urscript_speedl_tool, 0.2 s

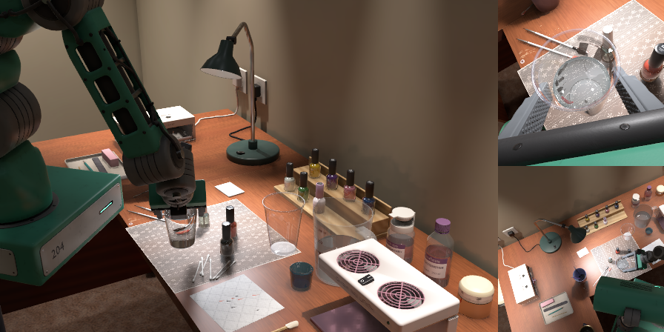R -159 619 1161, -8 69 72, 99 0 11, 78. Camera 713, -1 40 91, 100 1 0

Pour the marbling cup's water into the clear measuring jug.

speedl(in_tool([0.087, 0.013, -0.080, 0.00, 0.00, 0.00]), a=5)
rq_move(84)
